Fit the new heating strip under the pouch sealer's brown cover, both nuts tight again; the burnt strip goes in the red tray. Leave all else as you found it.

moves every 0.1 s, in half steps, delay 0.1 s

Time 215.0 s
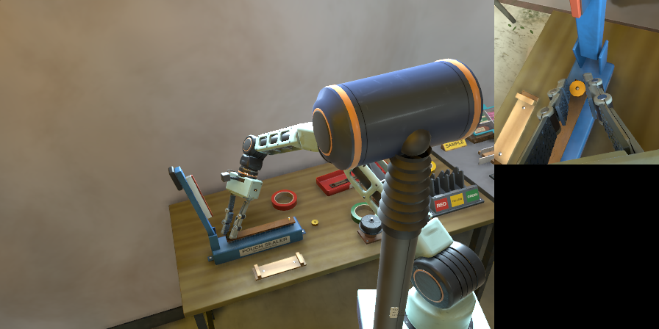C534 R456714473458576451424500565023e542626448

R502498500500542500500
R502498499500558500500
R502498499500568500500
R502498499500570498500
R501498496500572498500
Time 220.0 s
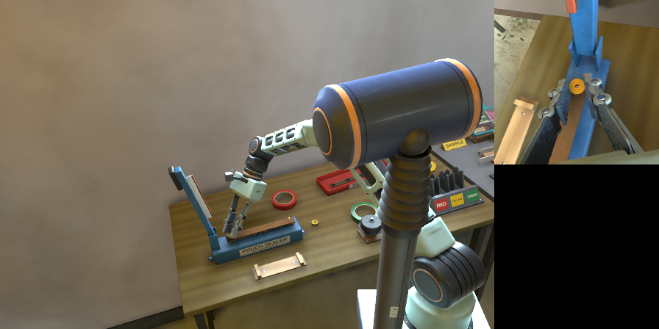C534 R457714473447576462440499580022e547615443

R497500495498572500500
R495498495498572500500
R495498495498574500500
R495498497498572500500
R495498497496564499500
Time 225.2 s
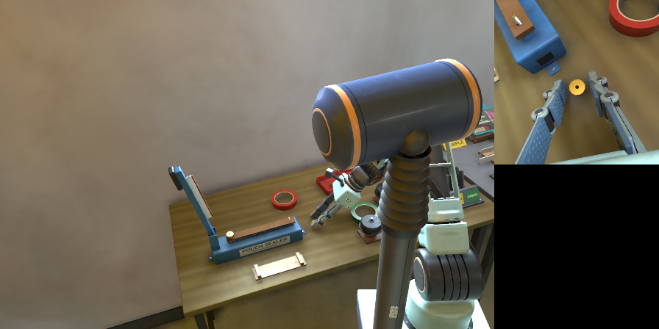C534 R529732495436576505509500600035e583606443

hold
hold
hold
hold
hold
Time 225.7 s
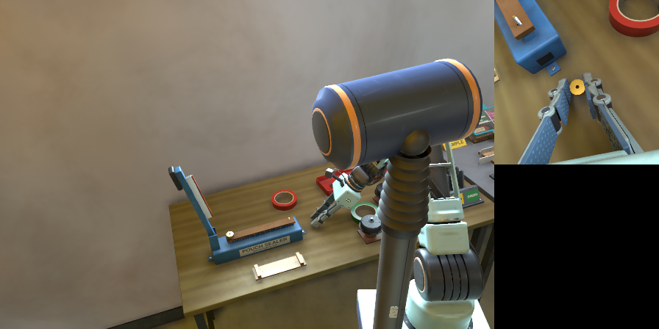C534 R529732495436576505509500600022e583606443

R500496500
R500480500
R498460500500498500500
R496436499500486500500
R492416500500470500500
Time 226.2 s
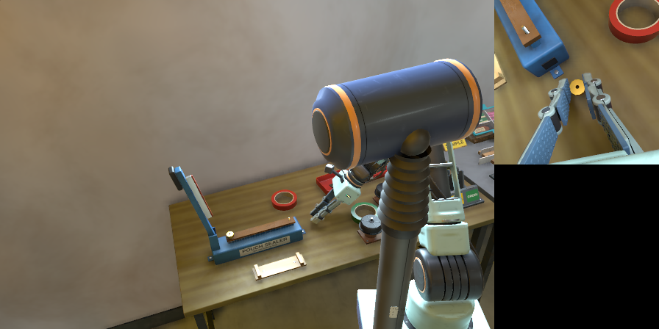C534 R529724495435576503505500600021e582602438

R484410500500456500500
R472418495500446500500
R459450490500436500500
R446482485498428500500
R438498485498428501500
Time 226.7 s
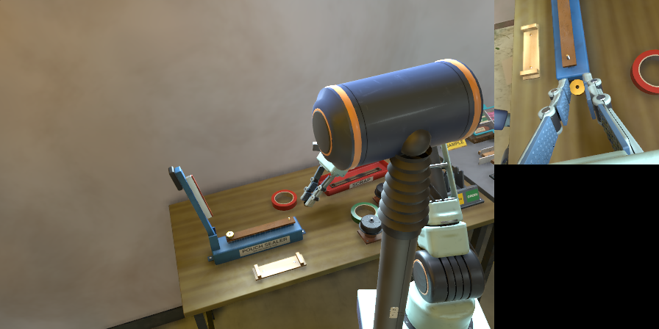C534 R520707493444577470453500588021e575605442

R442502486500434502500
R457508489500454502500
R477512494500474500500
R490508498500488502500
hold
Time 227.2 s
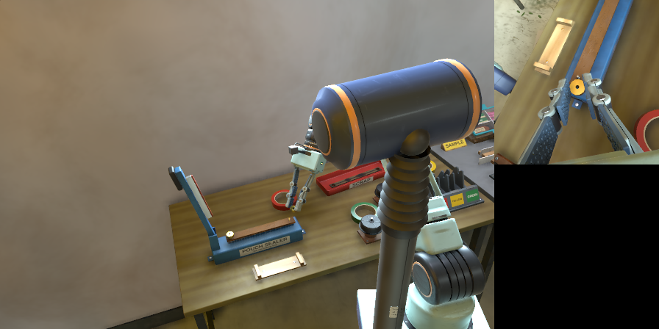C534 R510709491459577451424500564021e567617451

hold
R490502489
R481504479
R479506478
R485508484
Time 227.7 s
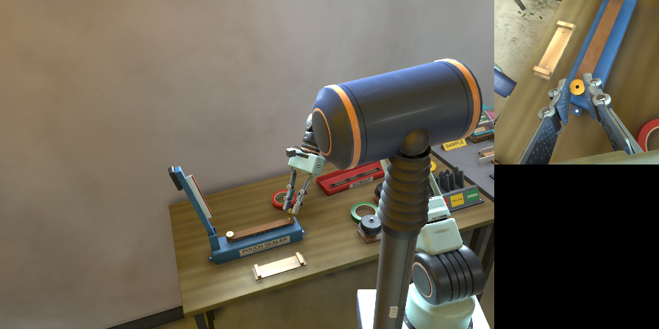C534 R507710488458576451424500565021e566616450

R492510492
R497512497
R500516500
R500518500
hold
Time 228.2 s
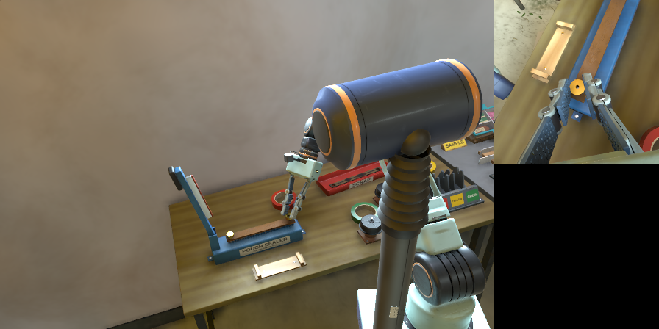C534 R506713486458576451424500565021e565617450

hold
hold
hold
R500502500502508499500
R500502498502518500500
R500502498500534500500
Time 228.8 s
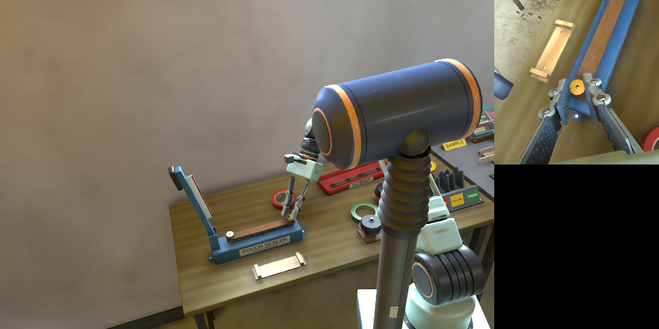C534 R506713486457577452425500566021e566616450

R501502496500546500500
R501502496500556500500
R499502496500562500500
R499502496500564498500
R497502495499562498500
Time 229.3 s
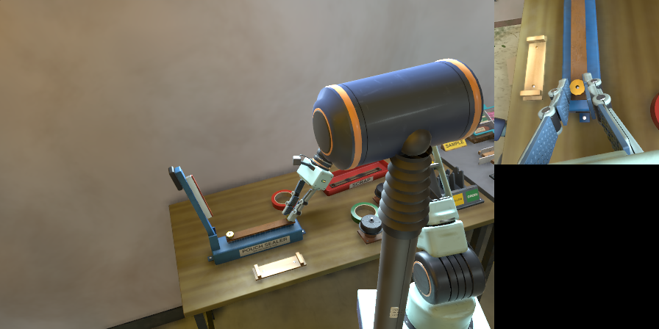C534 R507713486439576477463499593021e572603439

R497502497499558498500
R497502497498552500500
R497502497498538500500
R498502500499522498500
R498502500498508500500
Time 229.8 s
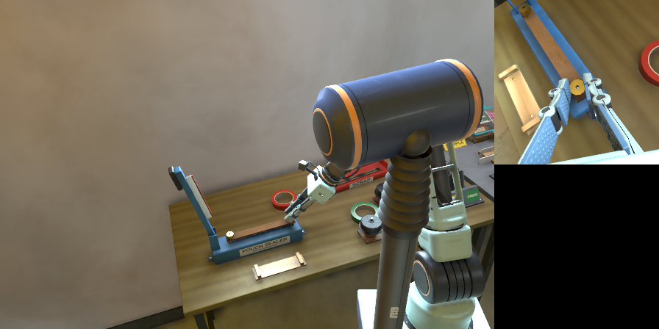C534 R507713485436576510514499599021e575593425

R498502500498502500500
hold
hold
R498504500498498500510
R498504500498498500508
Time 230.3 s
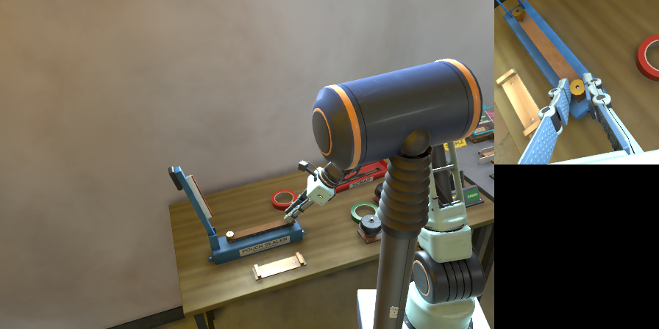C534 R507713484437576512518499598021e575593424

hold
hold
R500498502
R502498509500498500500
R501498513500494500500
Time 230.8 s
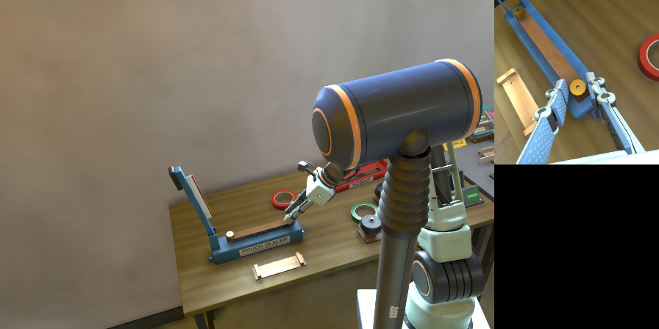C534 R507714485437577511517500599029e575593425

R487498511500492500500
R474500506500492500500
R478500497502494500500
R494500484502494500500
R513498483500492500500
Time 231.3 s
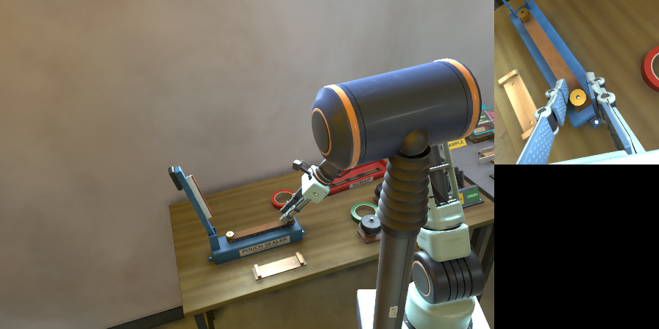C534 R503714484436577507510500600029e573594427

R529500491500492500500
R537502493500492500500
R534500494500492500500
R523500508498492500500
R507502520498492500500
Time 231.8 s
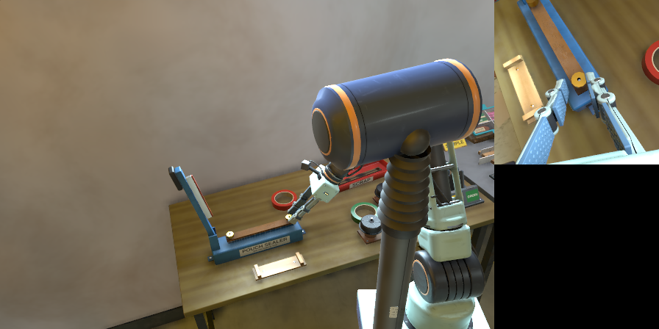C534 R510714484436577503503499600029e576594427

R485502517500492500500
R469500507500492500500
R462500503500494500500
R465502502500494500500
R477500492502494500500
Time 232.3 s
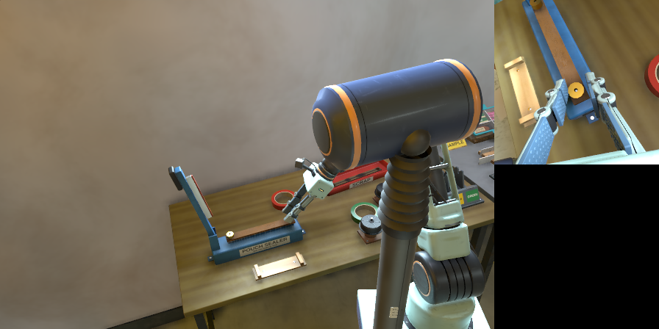C534 R505714486436577497496501600030e574597431

R494500482502494500500
R515500483502494500500
R530500497500494500500
R539502499498492500500
R537500501498492500500
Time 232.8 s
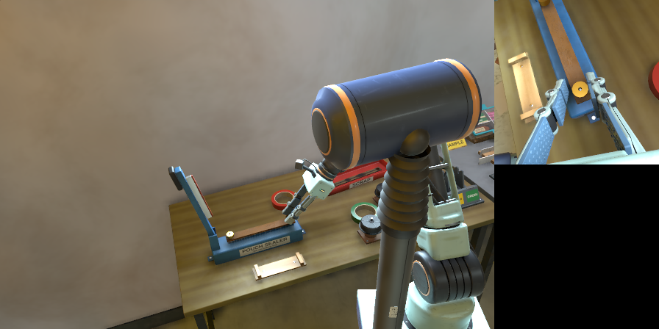C534 R507714484436577494490499599030e574597431

R520500511500492500500
R503502521500492500500
R484502515498492500500
R471500501500492500500
R462500497500492500500
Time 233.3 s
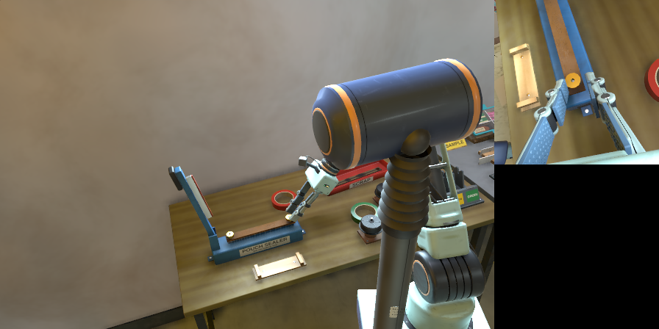C534 R509714487437577488482500598030e574599434

R462500495500494500500
R478500488502494500500
R499500481502494500500
R517500488500494502500
R531500501500492502500
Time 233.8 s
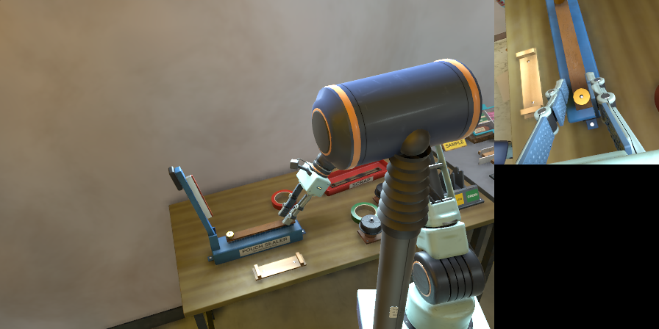C534 R503714483438577484475500597030e572600435

R539500508500492500500
R537500507498492500500
R519500513498492500500
R499502520500492498500
R480500514500492498500
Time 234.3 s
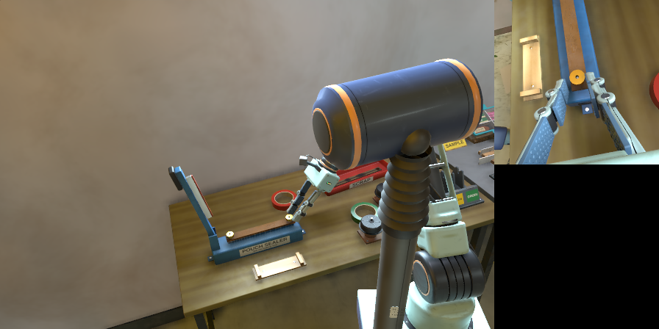C534 R510714487439577480469500595029e574602437

R470500497500492500500
R464500489500494500500
R462500488502494500500
R481500485502494500500
R502500482500494502500
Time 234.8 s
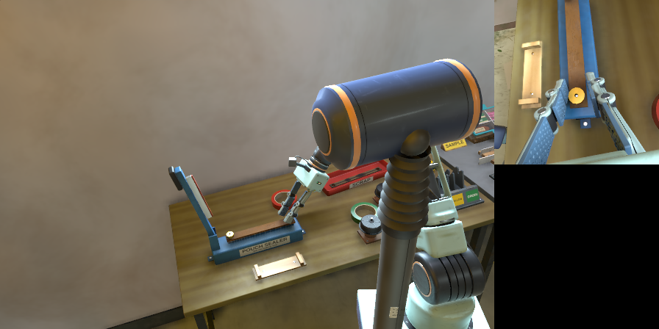C534 R503714485441577476462500592029e571604439

R521500491500494502500
R529500507500492500500
R536502513500492500500
R535502515498492500500
R518500519498492500500
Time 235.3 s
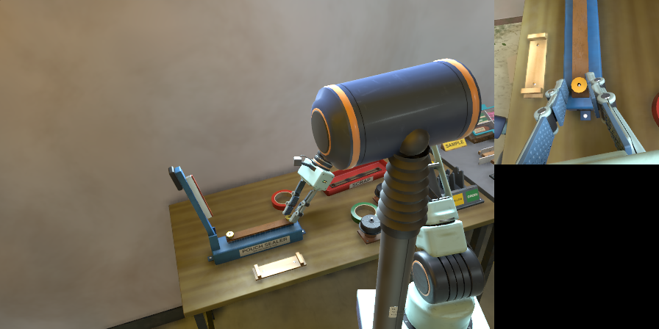C534 R509714486442577472456499590030e572605440

R495500521500492500500
R478502507500492498500
R471500491500494498500
R465500483500494500500
R465500483500494502500
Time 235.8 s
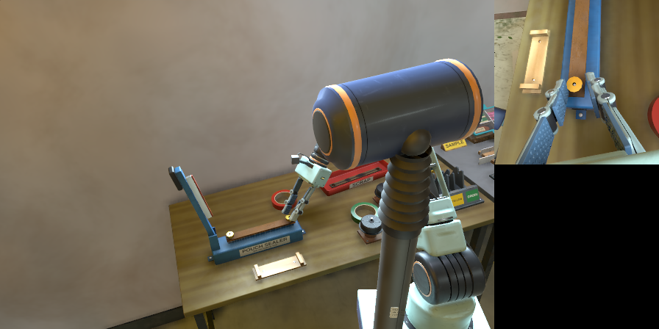C534 R505714486445577467448500586030e570608444

R482500481501494502500
R504500483502494500500
R522500495500492500500
R528500511500492500500
R534502521500492500500
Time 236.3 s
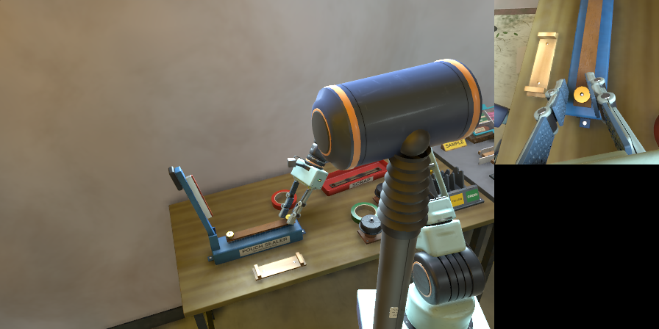C534 R506714484447577464443499582030e570608444

R534500521498492500500
R515500522498492500500
R491500520500494500500
R476502504500494500500
R473502485500492500500
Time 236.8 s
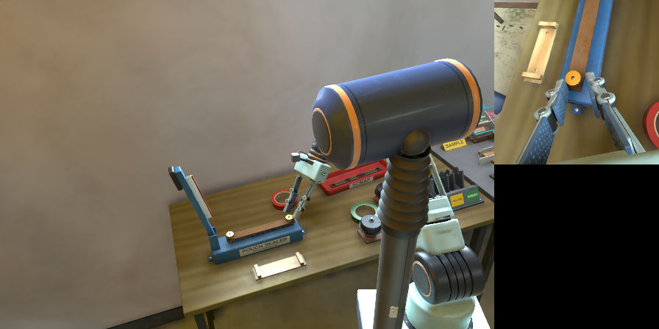C534 R508714489450577460437500578030e569613448

R468500478500492500500
R467500475500494500500
R485500478502494500500
R506500483501494502500
R521500499500494502500
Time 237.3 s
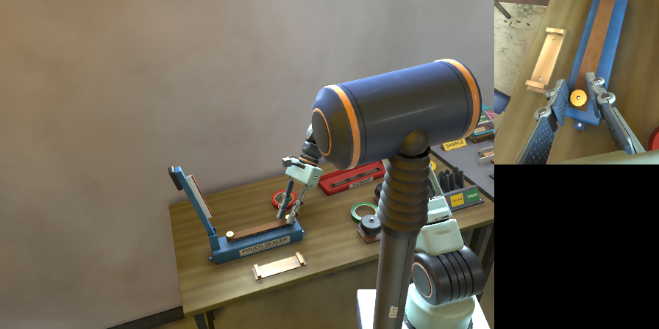C534 R503714483453577457432500573029e566612447

R525500516500492500500
R531502526500492498500
R531502526500494500500
R522500518
R509500506499498498500
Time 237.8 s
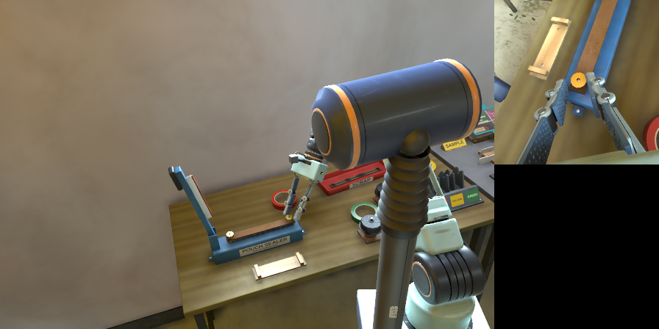C534 R510714488455577454428499569029e568615450

hold
R500500500500500500500
hold
hold
R489500510500496500500
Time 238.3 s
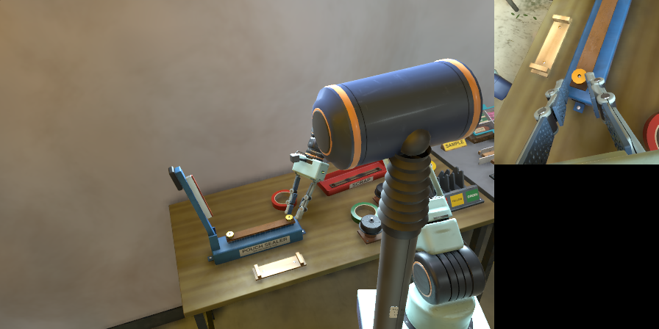C534 R510714488456577454427500569029e568615450

R480500514500494500500
R473502500500492500500
R474502479500492500500
R478500480
hold
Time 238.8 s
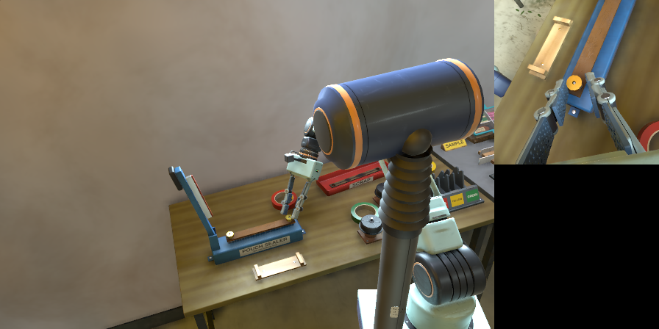C534 R506714487459577451423500564030e565618451

hold
hold
R498500500501502502483
R503500497
R505500497502510500500
R502500500500522500500
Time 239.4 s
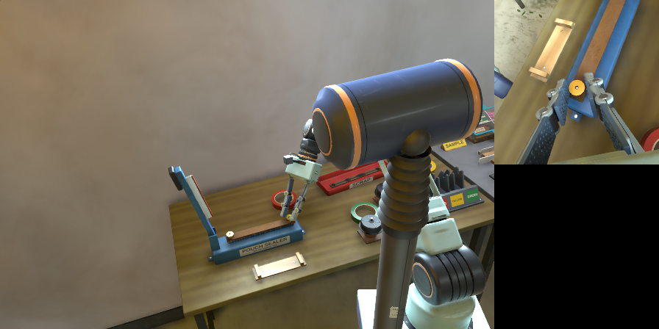C534 R506714486459577451423500564024e565617450

R502500499500542500500
R502500499500558500500
R500500498502568500500
R502498499500572500500
R500498498498572500500
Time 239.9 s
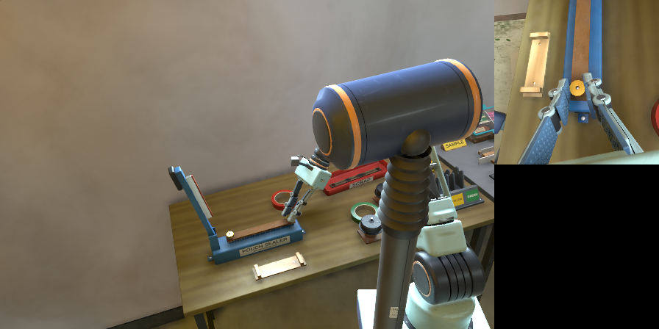C534 R506714485440577477463499593021e573602437

R501498496498572500500
R500498498498570500500
R500498498498564500500e496466443
R502498499499546498500
R502498499497528497500
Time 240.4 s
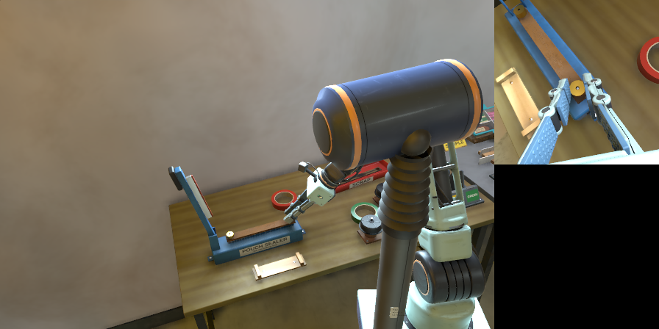C534 R506714484436576515521499598021e575593425

R504498499498516500500
hold
hold
R504498499498500500500
hold
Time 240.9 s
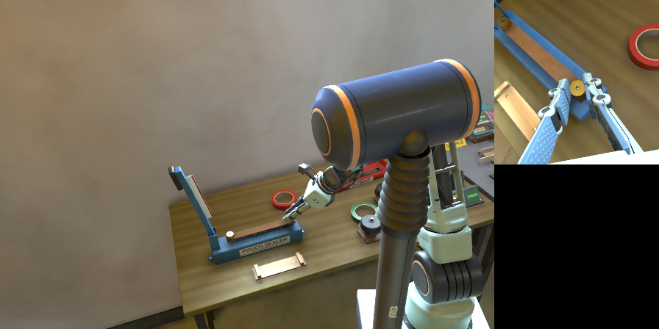C534 R506714484440576523535499594021e575591421

hold
R504498499498500500510
R504498499498500500508
hold
hold
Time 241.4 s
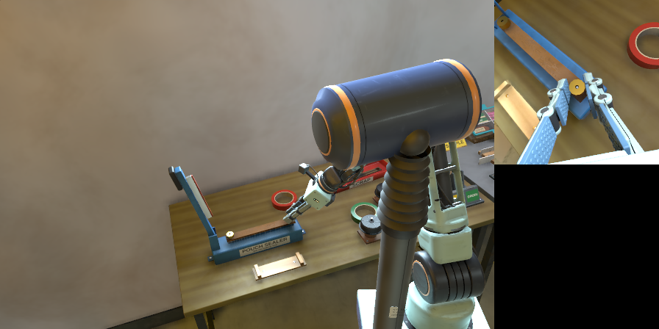C534 R507714484440577523535500594028e574591421

R498500501500496500500
R498500508500486500500
R497500512500474502500
R487502511500468500500
R475502508500468500500
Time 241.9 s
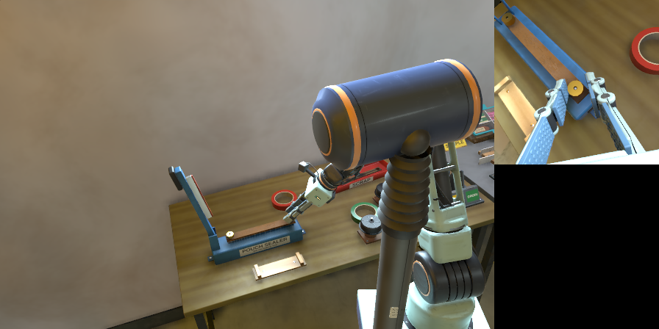C534 R506714485437577514522500598030e574594425

R476500496502468500500
R490500483502468500500
R513500483502468500500
R530500495500468500500
R540502504498468500500
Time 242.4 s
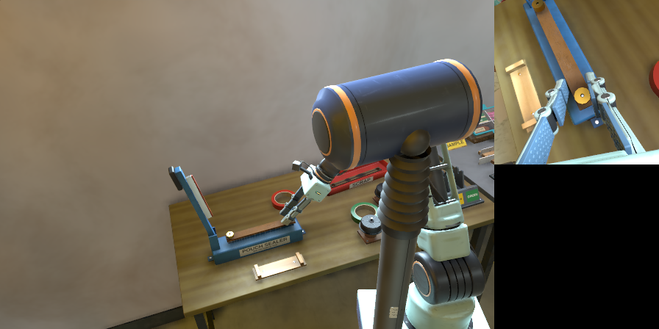C534 R504714484436577497495499600030e573596430

R539502508498468501500
R523500516500468502500
R504500524500468500500
R480500514500468500500
R468502496499468498500
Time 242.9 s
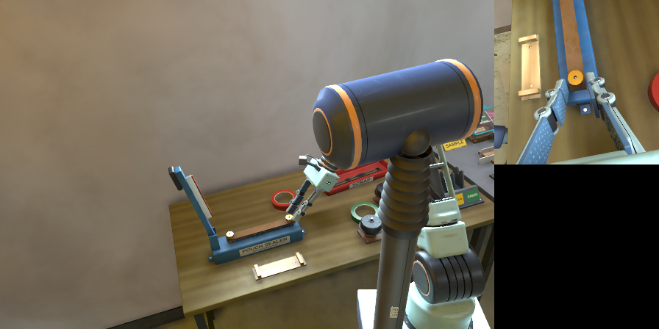C534 R510714487439576478465499594029e573603439

R463502485500468500500
R460504480500468502500
R482500479501470502500
R503498480501468502500
R523500499500468502500
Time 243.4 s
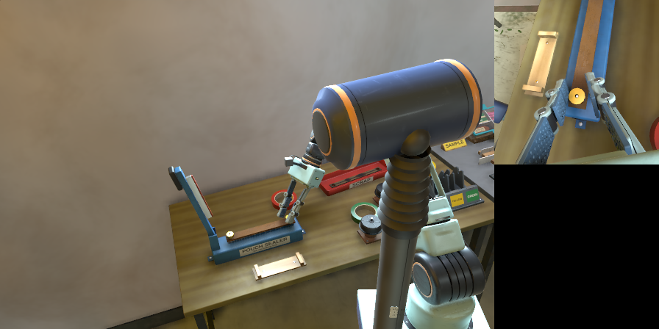C534 R503714484450577460438500578029e567610445

R526502519500470500500
R521502522500482498500
hold
hold
R506500500500502500500
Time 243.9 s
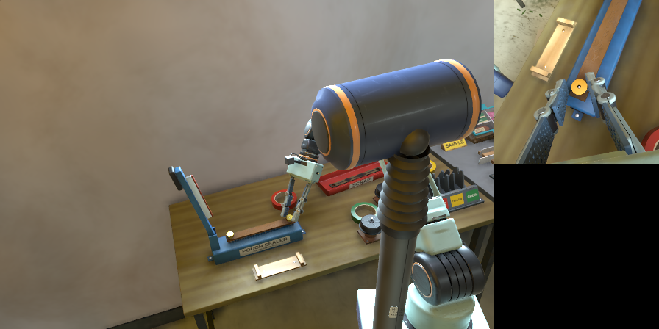C534 R507714486459577451423500564030e566616450

hold
R504500499498502500483
R500500502499500498500
R495500503500502498500
R498500500500510498500
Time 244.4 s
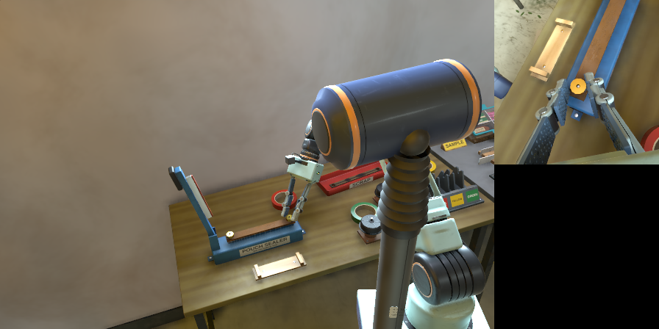C534 R506714486458577451423499564024e566617450

R499500498500522500500
R500500498500542500500
R501500496500558500500
R501500496498568500500
R500500498498572500500
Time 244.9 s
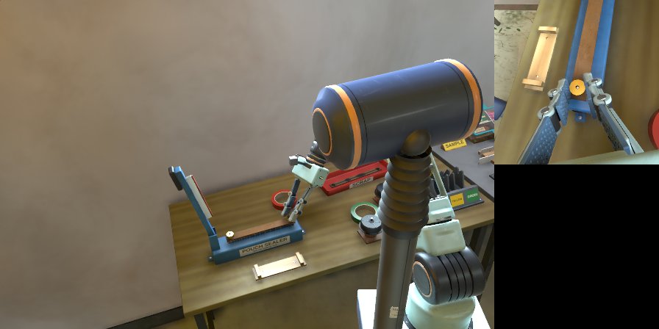C534 R506714486446577466445499584022e570608444

R502498499498570500500
R501498496498572500500
R500498498499570498500
R500498498497564497500
R502498499496550499500
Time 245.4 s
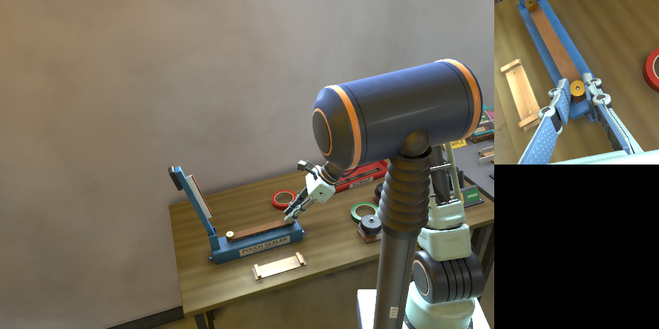C534 R506714485435576507509498600021e575595427

R502498499498532500500
R504498499498514500500
hold
R504498499498502500500
hold
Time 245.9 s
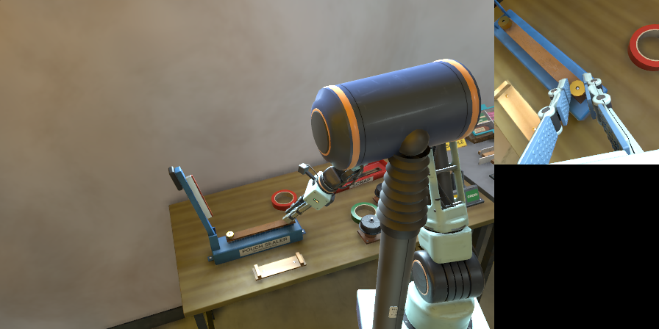C534 R506714484440576523534499594021e575591421

R504498499498502500516
hold
hold
hold
R496498501
R502484499500498500500
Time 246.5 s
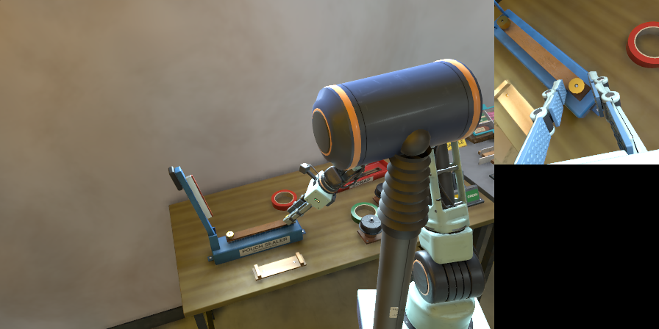C534 R507714484440577523535500594038e575591421

R507464496500496500500
R509438488500488500500
R509422482500476502500
R508414477500468500500
R506420477498468500500
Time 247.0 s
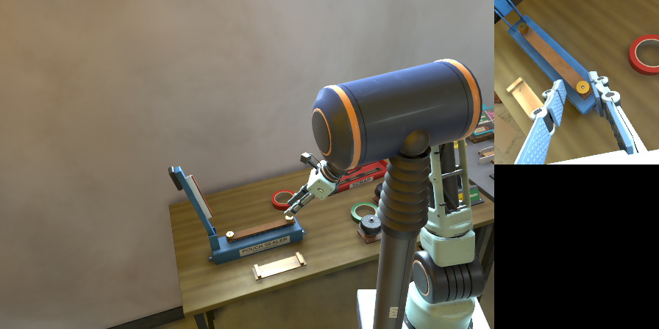C534 R509702482438576517526499597038e576587411

R503436480498472500500
R503458486500482500500
R501480494500490500500
hold
hold
